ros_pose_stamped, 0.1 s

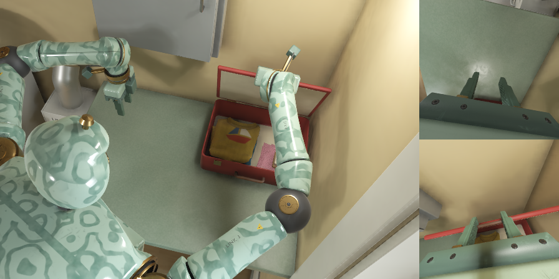R 751 -98 337, 74 34 -58, 41 -91 -1, 50. L 467 234 191, 1 -5 -100, 92 39 -1, 45. Base. Camera -27 -379 1114, 50 30 -81, 61 -79 8
right_pose: {position: {x: 0.7507, y: -0.0985, z: 0.3369}, orientation: {x: -0.868, y: -0.186, z: -0.449, w: 0.100}}
right_gripper: {position: 0.0501}
left_pose: {position: {x: 0.4672, y: 0.2342, z: 0.1911}, orientation: {x: 0.552, y: 0.833, z: -0.016, w: 0.020}}
left_gripper: {position: 0.0447}
base: {forward: 0.0000, left: 0.0000, turn_left: 0.000}

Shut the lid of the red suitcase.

right_pose: {position: {x: 0.7373, y: -0.1037, z: 0.3310}, orientation: {x: -0.886, y: -0.194, z: -0.412, w: 0.084}}
right_gripper: {position: 0.0460}
left_pose: {position: {x: 0.4671, y: 0.2346, z: 0.1911}, orientation: {x: 0.552, y: 0.833, z: -0.016, w: 0.020}}
base: {forward: 0.0000, left: 0.0001, turn_left: 0.001}
